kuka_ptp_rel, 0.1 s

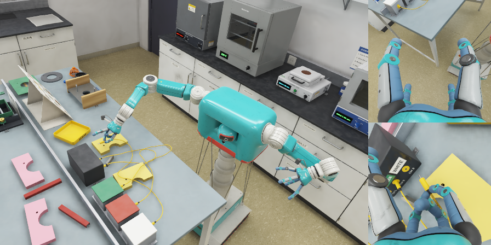R joints 68 80 -68 90 -115 51 47, 622 -473 71, 65 -11 -75, -74 11 -66, 67, tips 0 -98 105, 8 0 123, 0 -17 79, -7 0 123. L joints -26 57 70 127 -57 94 -89, 239 447 188, 51 -59 -62, -44 -80 40, 126, tips 0 73 123, 73 0 123, 0 -73 123, -73 0 123. Torso joints 370. Base. Camera 1278 645 1214, -61 -50 -61, -68 73 8

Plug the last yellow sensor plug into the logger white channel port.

R: PTP_REL {A1 0.23, A2 -2.26, A3 -0.13, A4 -2.18, A5 -0.87, A6 -0.40, A7 -0.38}
